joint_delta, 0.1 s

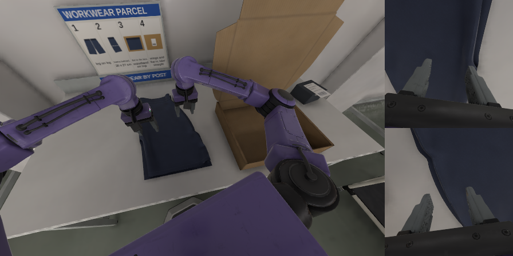R joints 80 47 111 105 -49 -128 110, 500 -179 100, 5 3 -100, 14 99 4, 57. L joints 102 23 86 94 -44 -101 89, 471 0 102, -3 -11 -99, 24 96 -12, 58. Torso joints 636. Base. Head -26 54. Camera 116 -32 542, 52 -25 -81, -44 -90 0

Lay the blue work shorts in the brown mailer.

R460552522562501543486500 L469526502430481478417500 B500500500
